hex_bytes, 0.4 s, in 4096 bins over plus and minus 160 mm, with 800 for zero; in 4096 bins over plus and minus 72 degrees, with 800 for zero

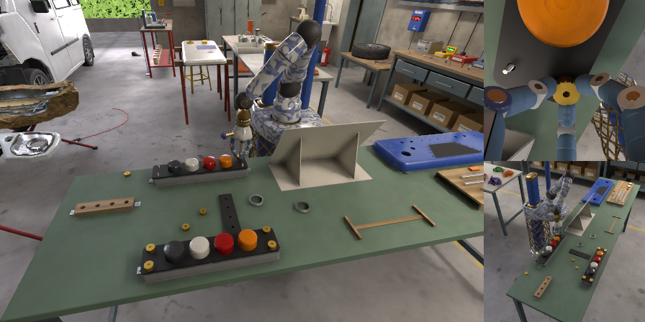R 2 632 967, -5 100 -4, -5 3 100, 19, tips 0 -16 147, 17 10 147, -12 10 146. Base. Camera 700, 1 57 82, 100 -1 0

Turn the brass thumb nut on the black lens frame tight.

7EC80A7B17F88095D3D698007838268A787484876489384F800800800
